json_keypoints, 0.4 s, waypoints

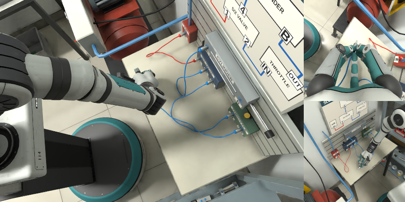R 503 199 93, -15 68 -72, 98 -1 -22, 9, tips 0 -12 147, 11 -4 147, 7 10 147, -7 10 147, -12 -5 147. Camera 594 -171 884, -8 31 -95, 96 -23 -16
{"arm": {"points": [520.8, 117.6, 179.4, 489.0, 199.6, 96.5, 517.0, 199.3, 90.4], "thumb": [0.0, -12.4, 147.4], "index": [11.4, -3.8, 147.1], "middle": [7.3, 9.8, 147.4], "ring": [-6.8, 10.4, 147.2], "little": [-11.6, -4.5, 147.5]}}

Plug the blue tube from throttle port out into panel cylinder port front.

{"arm": {"points": [506.6, 59.6, 232.1, 503.2, 149.8, 152.3, 521.9, 144.2, 147.8], "thumb": [0.0, -11.0, 146.7], "index": [11.0, -3.4, 146.4], "middle": [6.8, 8.4, 146.3], "ring": [-5.8, 5.3, 144.4], "little": [-7.8, -0.8, 144.6]}}
